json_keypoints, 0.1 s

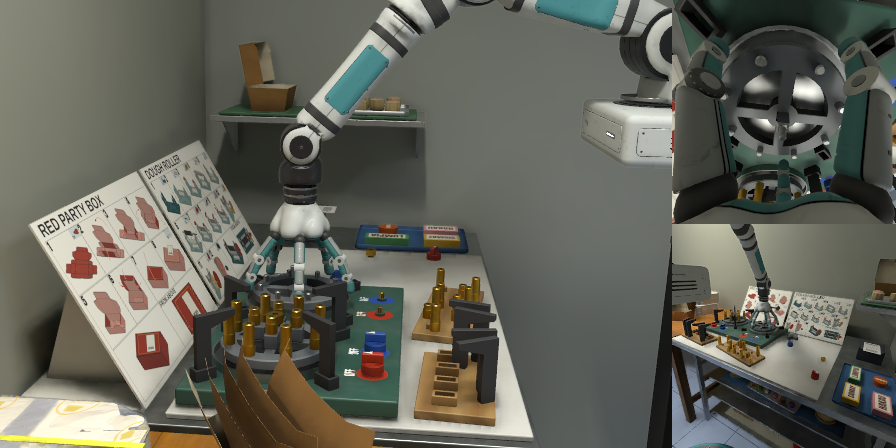R 681 94 81, 0 0 -100, -68 73 0, 158, tips 0 -94 144, 90 -30 144, 55 75 145, -56 76 145, -90 -29 144. Base. Camera 497 1464 525, 9 -97 -24, -100 -9 2
{"arm": {"points": [681.5, 94.9, 201.1, 742.3, 29.5, 81.2, 620.5, 159.4, 80.9], "thumb": [0.0, -94.4, 144.3], "index": [89.5, -29.6, 144.3], "middle": [54.8, 75.3, 144.8], "ring": [-55.6, 75.9, 144.6], "little": [-89.8, -29.4, 144.2]}, "base": [0.0, 0.0, 0.000]}

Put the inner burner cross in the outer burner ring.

{"arm": {"points": [685.4, 80.7, 224.0, 746.2, 15.3, 104.2, 624.4, 145.2, 103.8], "thumb": [0.0, -95.1, 144.2], "index": [90.1, -29.6, 144.1], "middle": [54.9, 75.1, 144.4], "ring": [-55.6, 75.5, 144.1], "little": [-90.3, -30.0, 143.9]}, "base": [-0.1, -0.2, 0.000]}
